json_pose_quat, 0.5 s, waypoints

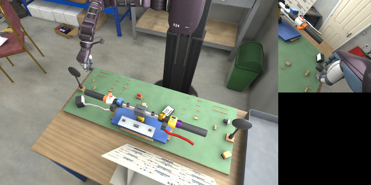R 520 -398 1018, 0 1 -100, 100 1 0, 15, tips 12 20 104, 12 59 105, 5 37 55, -8 34 49, -18 34 45. Base. Camera 1042 162 1725, -53 -27 -80, -39 92 -5
{"arm": {"position": [0.520, -0.398, 1.018], "rotation": [0.002, -0.705, -0.709, -0.004], "gripper": 0.015, "thumb": [0.012, 0.020, 0.104], "index": [0.012, 0.059, 0.105], "middle": [0.005, 0.037, 0.055], "ring": [-0.008, 0.034, 0.049], "little": [-0.018, 0.034, 0.045]}, "base": [0.000, 0.000, 0.000]}

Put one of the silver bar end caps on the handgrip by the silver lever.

{"arm": {"position": [0.575, -0.382, 1.016], "rotation": [0.002, -0.704, -0.710, -0.003], "gripper": 0.001, "thumb": [0.014, 0.040, 0.098], "index": [0.015, 0.039, 0.099], "middle": [0.005, 0.037, 0.053], "ring": [-0.008, 0.035, 0.048], "little": [-0.018, 0.034, 0.044]}}
